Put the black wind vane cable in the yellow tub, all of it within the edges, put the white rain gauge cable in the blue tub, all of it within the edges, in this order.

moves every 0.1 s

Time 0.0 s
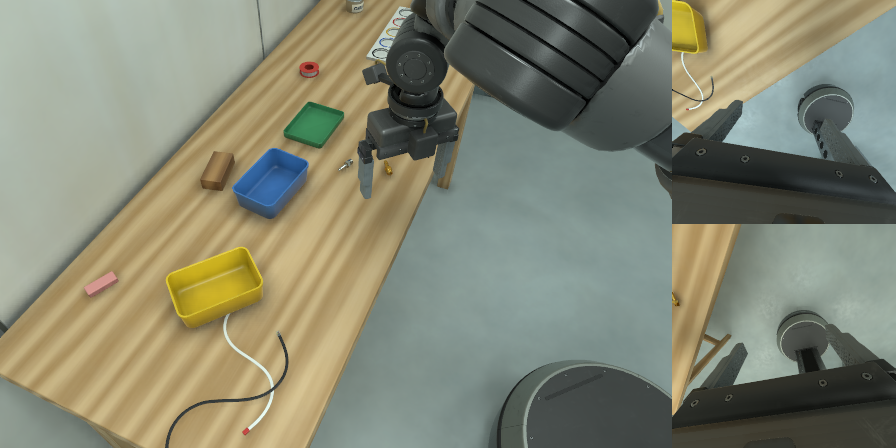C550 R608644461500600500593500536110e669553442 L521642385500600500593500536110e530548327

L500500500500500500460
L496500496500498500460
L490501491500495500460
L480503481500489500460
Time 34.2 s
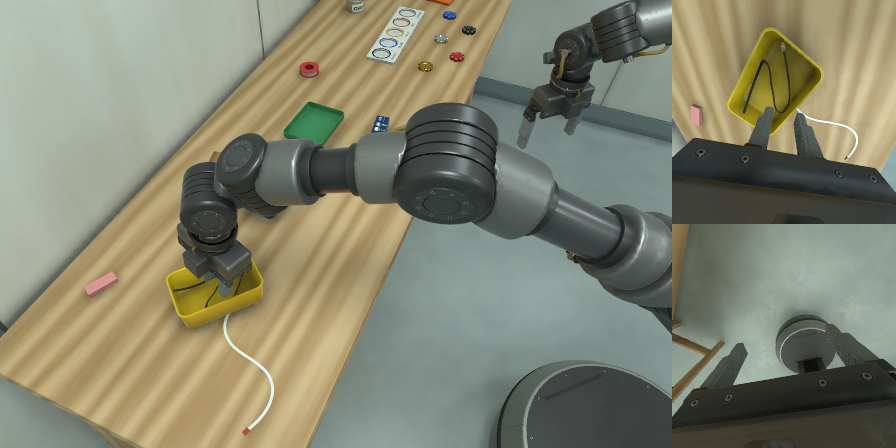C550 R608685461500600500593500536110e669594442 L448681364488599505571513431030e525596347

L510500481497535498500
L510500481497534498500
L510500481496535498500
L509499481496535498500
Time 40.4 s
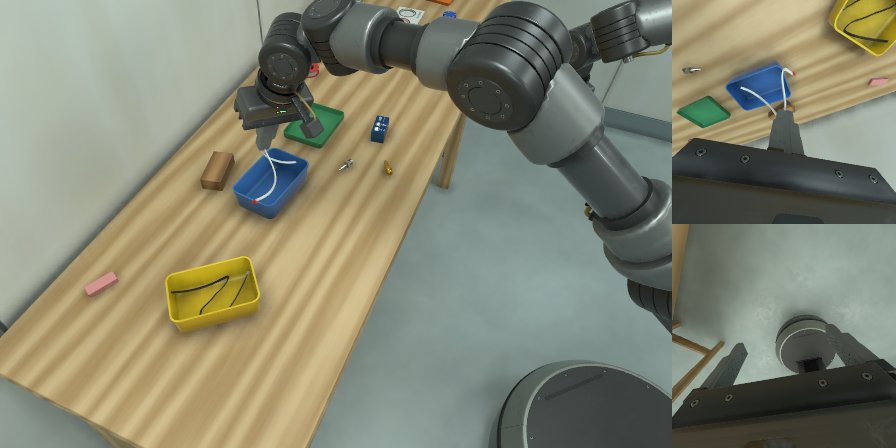C550 R608685461500600500593500536110e669594442 L465652420471594518413482453000e540581368

L504500540501504503500e495516522
L503500530501503503500e497514517
L502499520501503502500e497510512
L501500510
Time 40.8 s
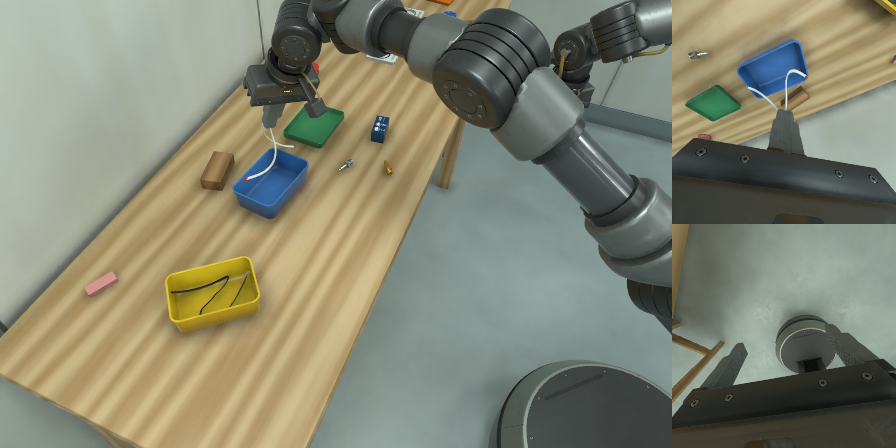C550 R608686461500600500593500536110e669594442 L466653433469593520412480457000e539587375

hold
hold
hold
hold
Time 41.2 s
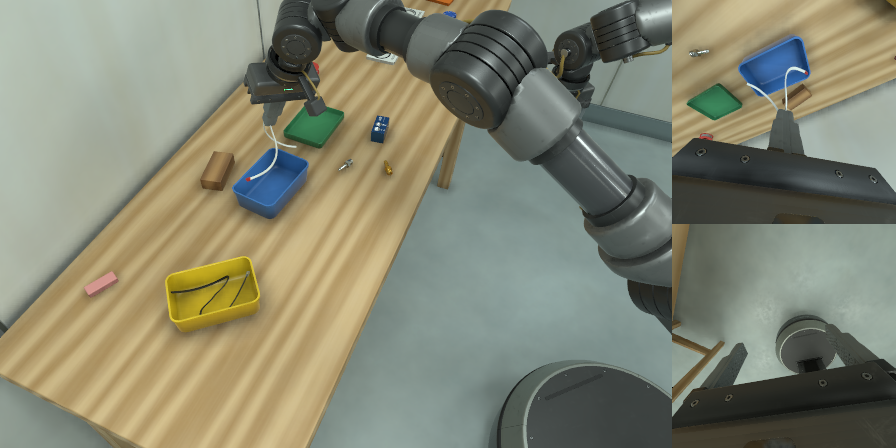C550 R608685461500600500593500536110e669594442 L466652434469593521412480458000e539587376

hold
hold
hold
hold
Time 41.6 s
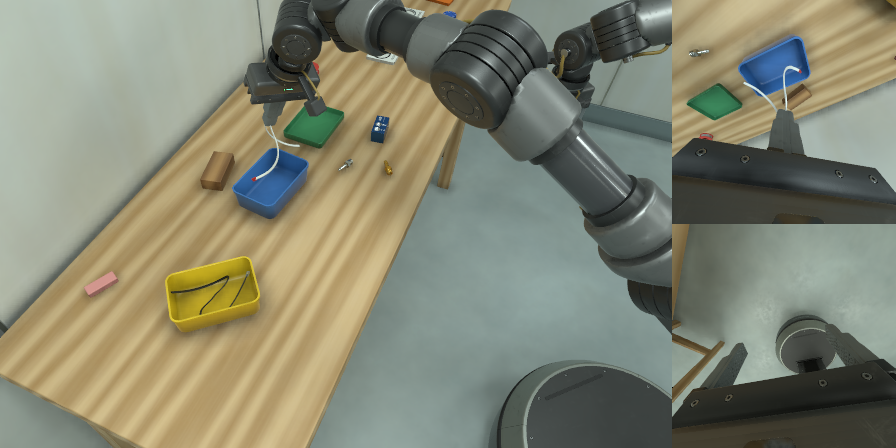C550 R608685461500600500593500536110e669594442 L466652434469593521412480458000e539587376

hold
hold
hold
hold
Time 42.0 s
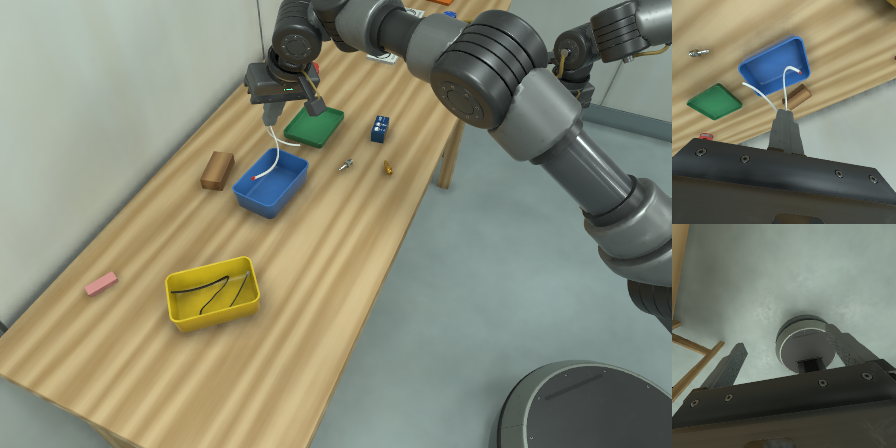C550 R608685461500600500593500536110e669594442 L466652434469593521412480458000e539587376

hold
hold
hold
hold
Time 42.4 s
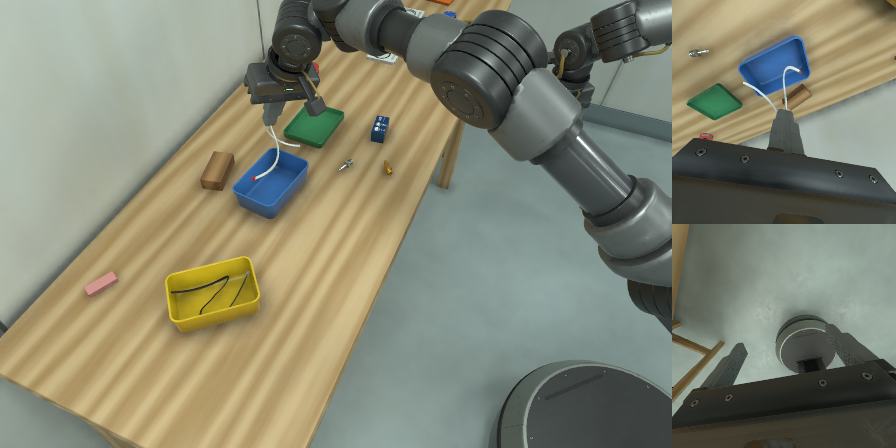C550 R608685461500600500593500536110e669594442 L466652434469593521412480458000e539587376

hold
hold
hold
hold
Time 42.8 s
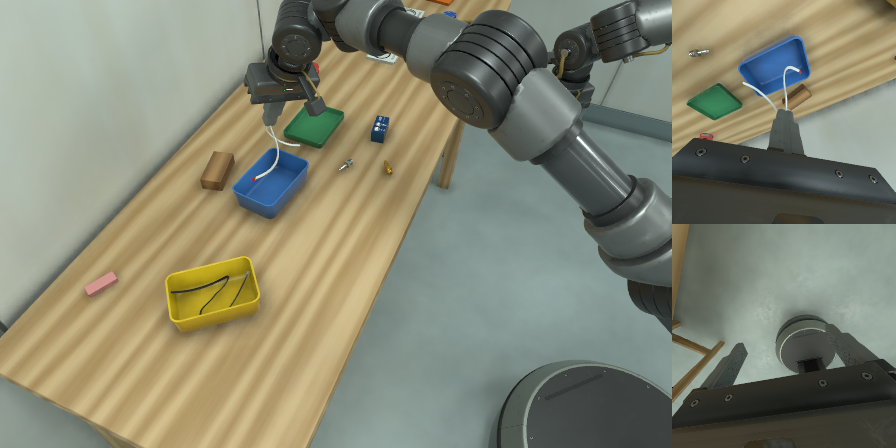C550 R608685461500600500593500536110e669594442 L466652434469593521412480458000e539587376

hold
hold
hold
hold
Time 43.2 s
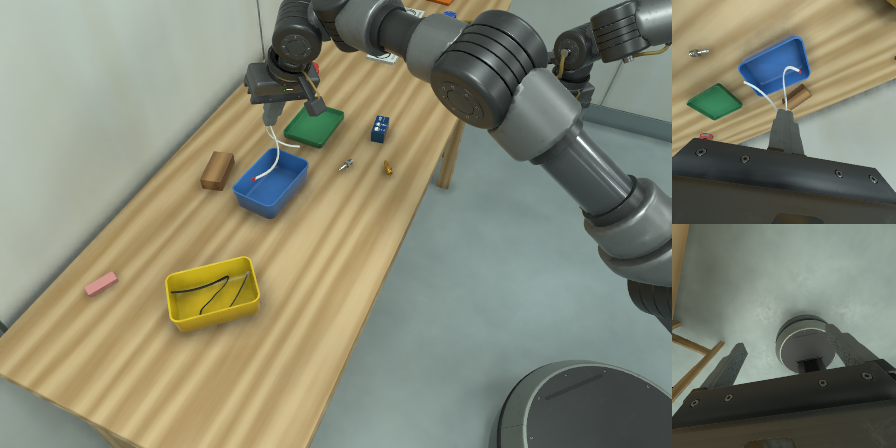C550 R608685461500600500593500536110e669594442 L466652434469593521412480458000e539587376

hold
hold
hold
hold
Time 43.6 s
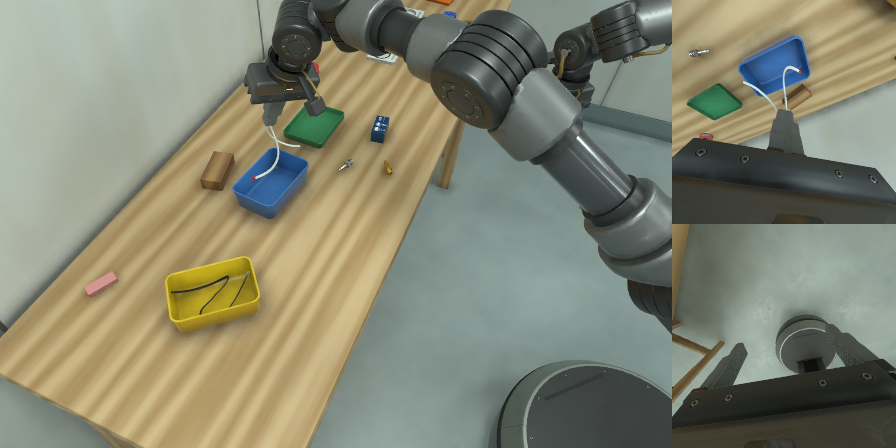C550 R608685461500600500593500536110e669594442 L466652434469593521412480458000e539587376

hold
hold
hold
hold
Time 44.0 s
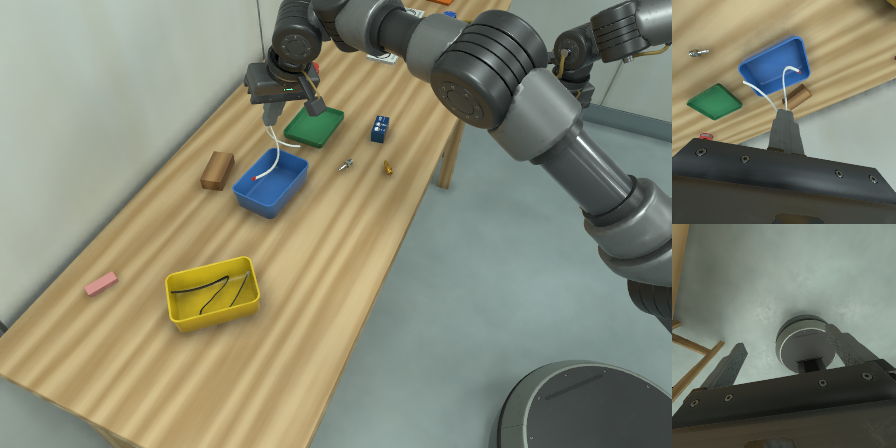C550 R608685461500600500593500536110e669594442 L466652434469593521412480458000e539587376

hold
hold
hold
hold
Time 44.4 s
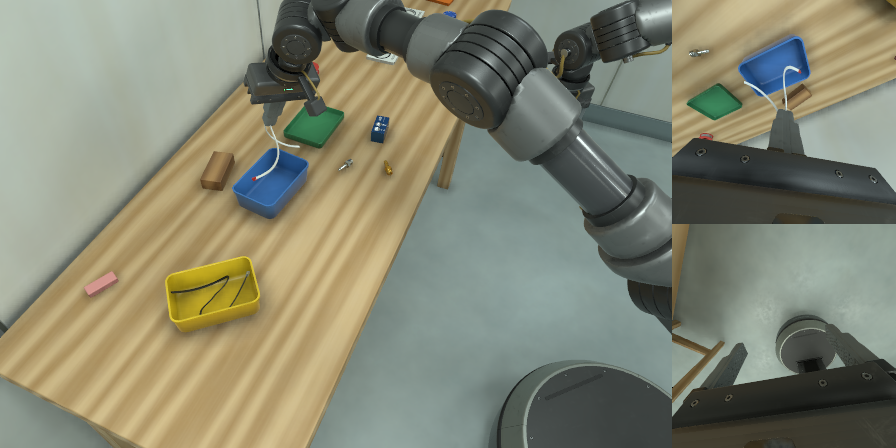C550 R608685461500600500593500536110e669594442 L466652434469593521412480458000e539587376

hold
hold
hold
hold
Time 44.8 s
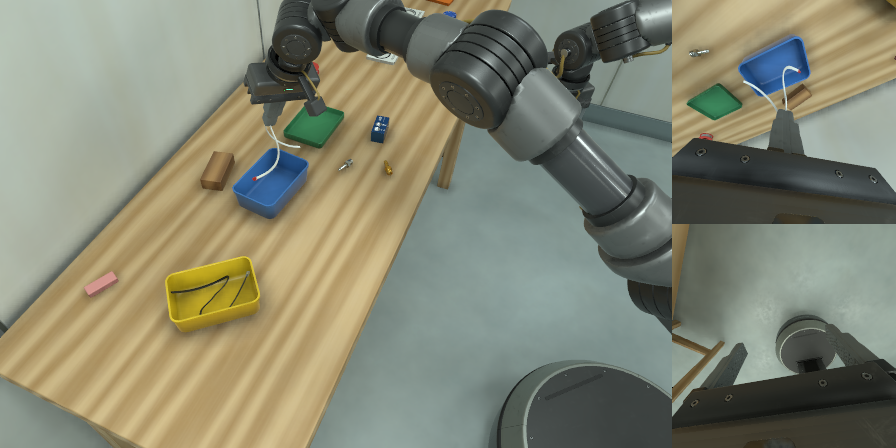C550 R608685461500600500593500536110e669594442 L466652434469593521412480458000e539587376

hold
hold
hold
hold
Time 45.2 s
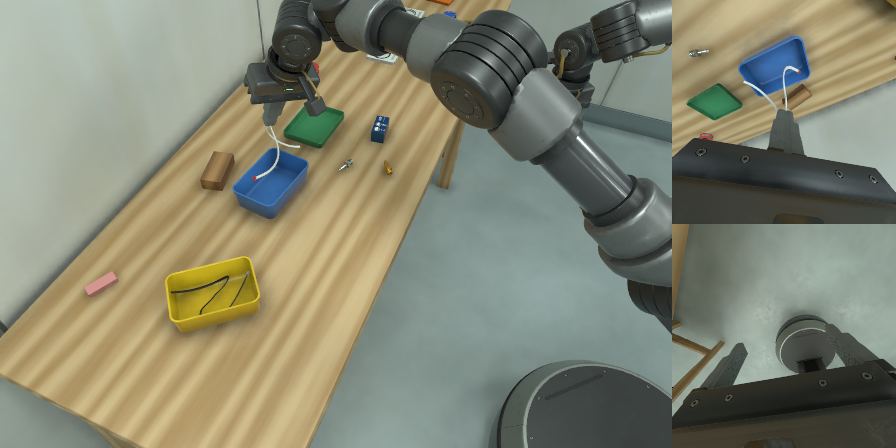C550 R608685461500600500593500536110e669594442 L466652434469593521412480458000e539587376

hold
hold
hold
hold
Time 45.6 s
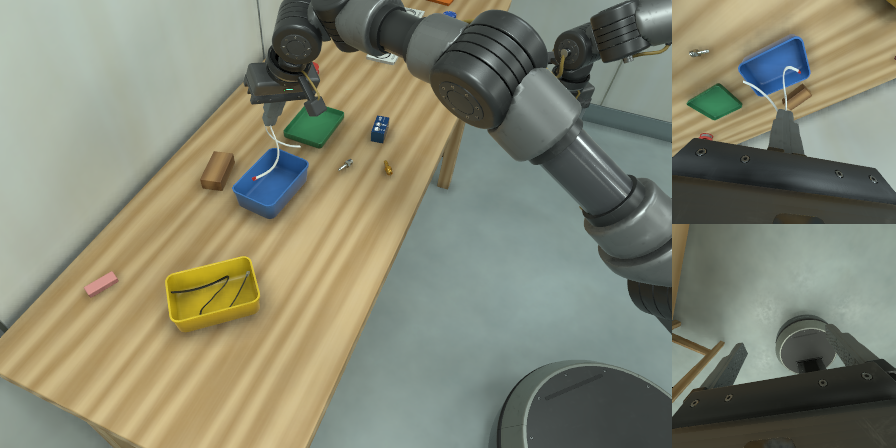C550 R608685461500600500593500536110e669594442 L466652434469593521412480458000e539587376

hold
hold
hold
hold
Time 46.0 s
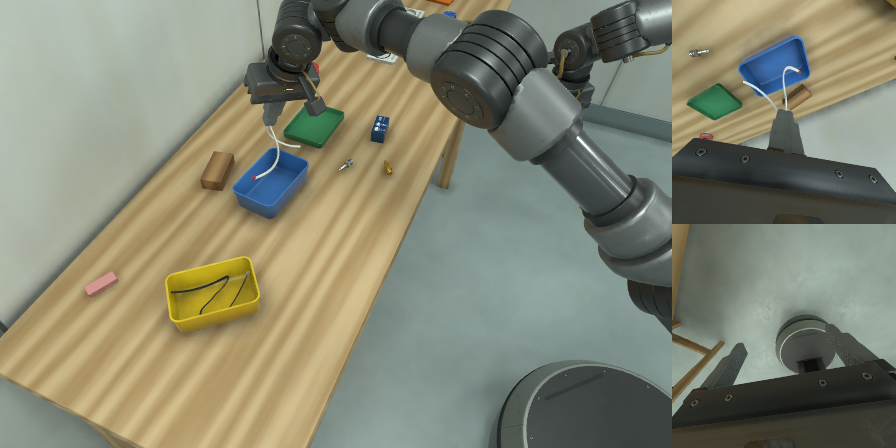C550 R608685461500600500593500536110e669594442 L466652434469593521412480458000e539587376

hold
hold
hold
hold
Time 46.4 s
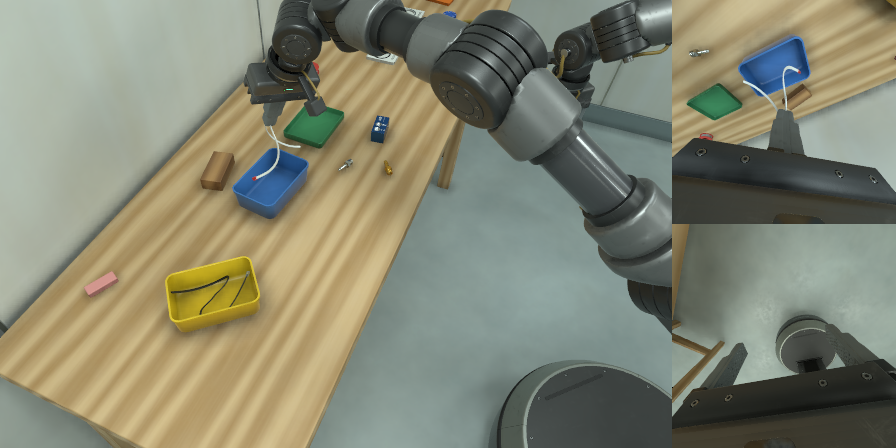C550 R608685461500600500593500536110e669594442 L466652434469593521412480458000e539587376

hold
hold
hold
hold
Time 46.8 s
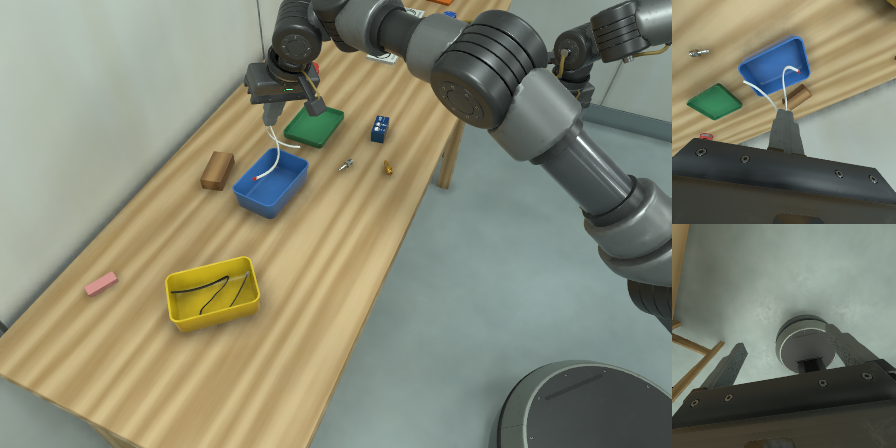C550 R608685461500600500593500536110e669594442 L466652434469593521412480458000e539587376

hold
hold
hold
hold
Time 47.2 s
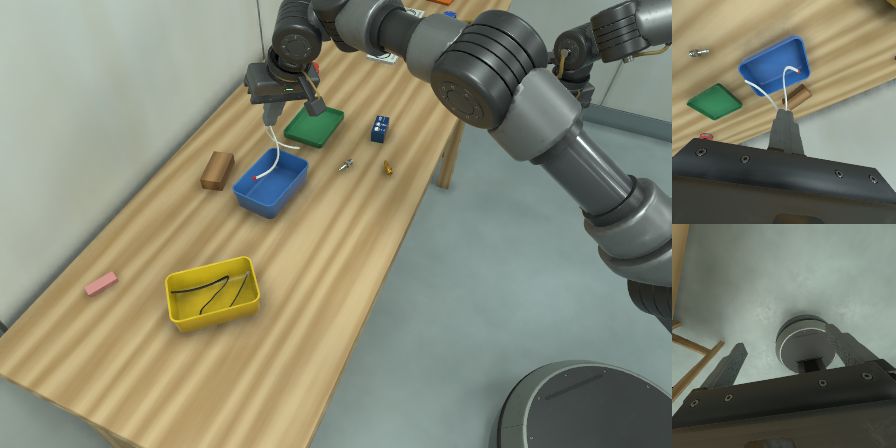C550 R608685461500600500593500536110e669594442 L466652434469593521412480458000e539587376

hold
hold
hold
hold
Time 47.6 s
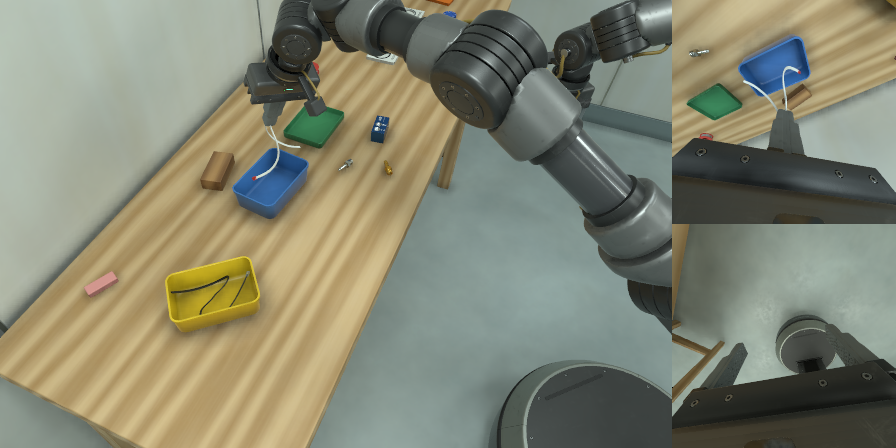C550 R608685461500600500593500536110e669594442 L466652434469593521412480458000e539587376

hold
hold
hold
hold
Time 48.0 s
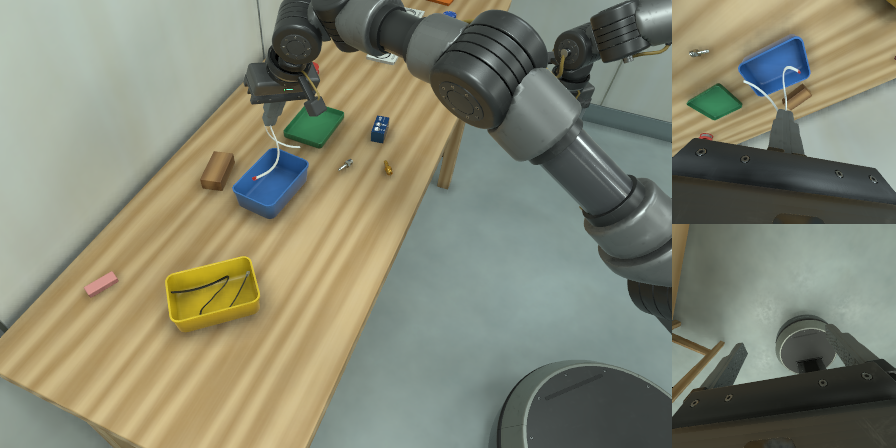C550 R608685461500600500593500536110e669594442 L466652434469593521412480458000e539587376

hold
hold
hold
hold
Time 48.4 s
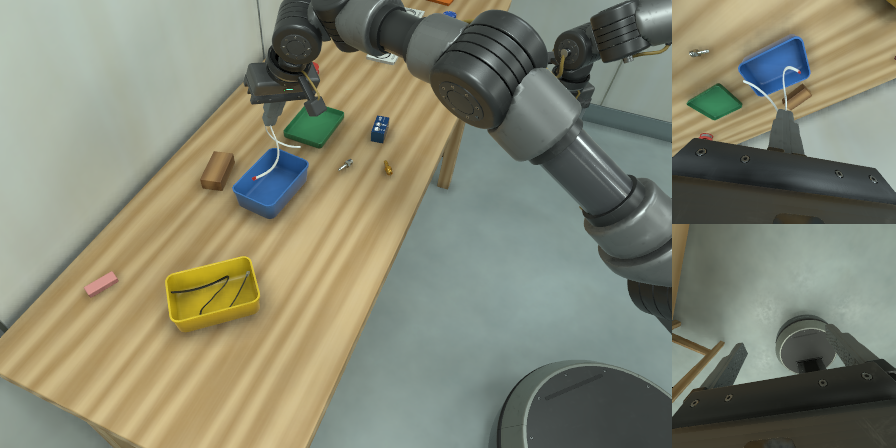C550 R608685461500600500593500536110e669594442 L466652434469593521412480458000e539587376

hold
hold
hold
hold
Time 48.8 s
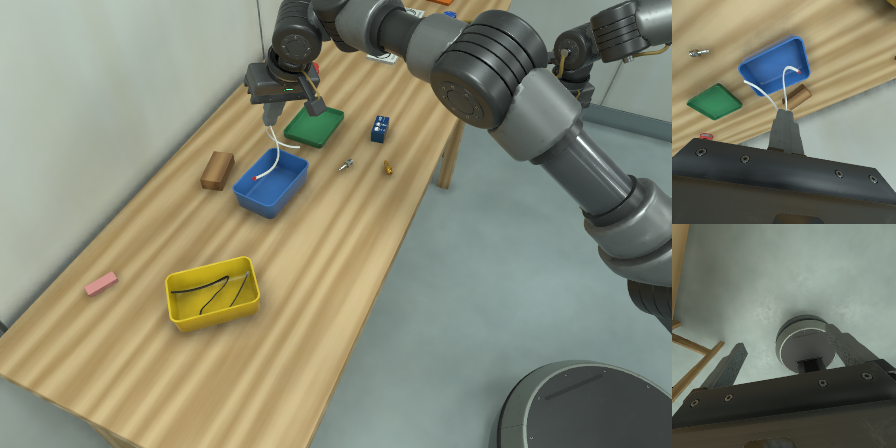C550 R608685461500600500593500536110e669594442 L466652434469593521412480458000e539587376

hold
hold
hold
hold
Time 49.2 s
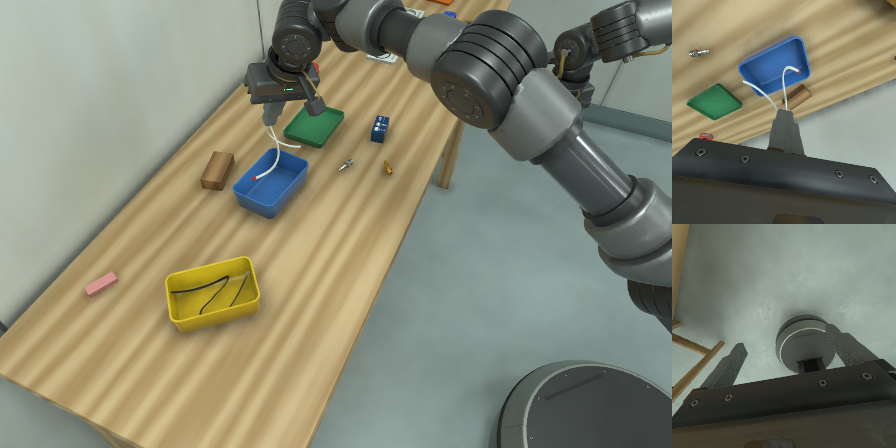C550 R608685461500600500593500536110e669594442 L466652434469593521412480458000e539587376

hold
hold
hold
hold
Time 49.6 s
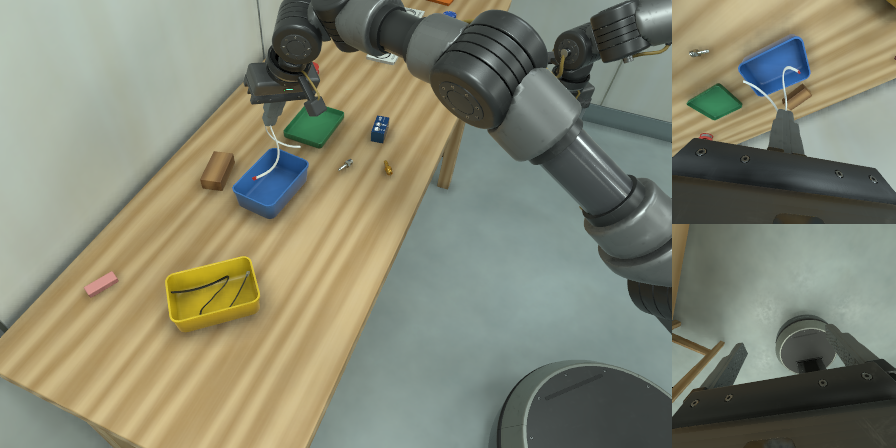C550 R608685461500600500593500536110e669594442 L466652434469593521412480458000e539587376

hold
hold
hold
hold
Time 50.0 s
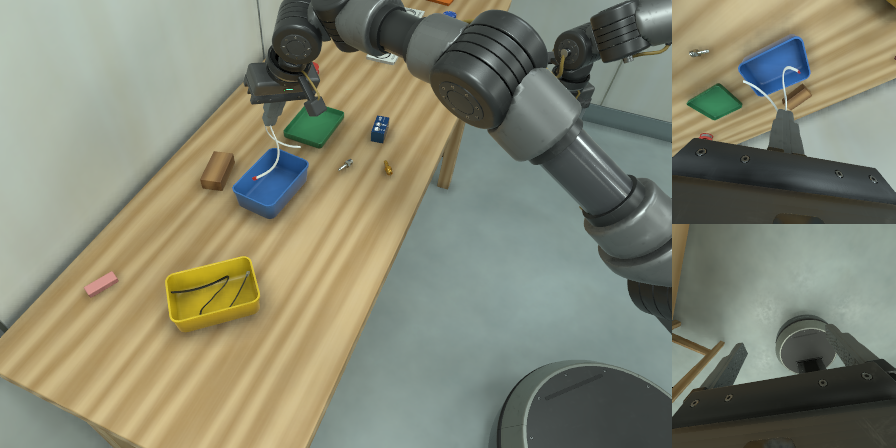C550 R608685461500600500593500536110e669594442 L466652434469593521412480458000e539587376

hold
hold
hold
hold
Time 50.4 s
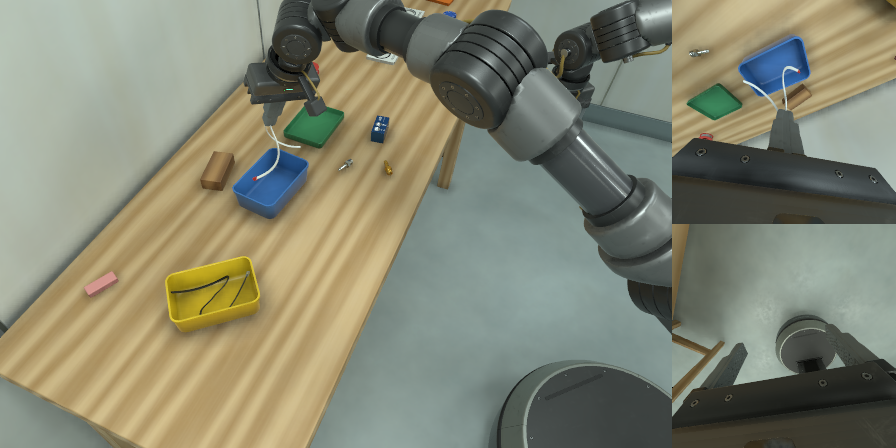C550 R608685461500600500593500536110e669594442 L466652434469593521412480458000e539587376

hold
hold
hold
hold
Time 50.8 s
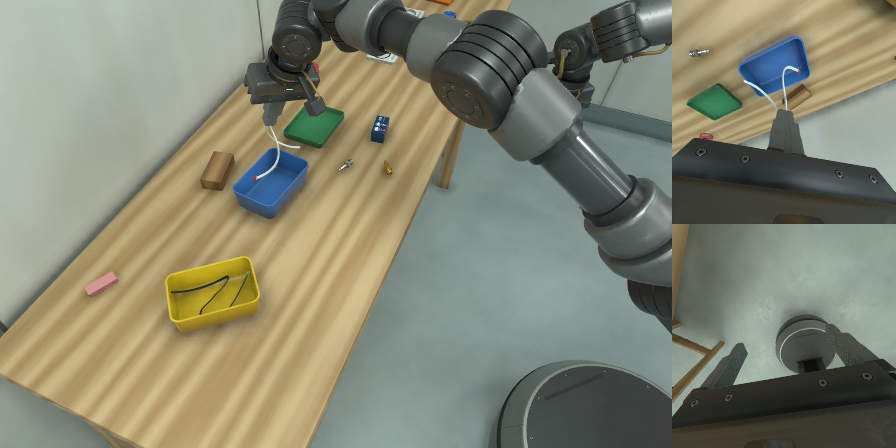C550 R608685461500600500593500536110e669594442 L466652434469593521412480458000e539587376

hold
hold
hold
hold
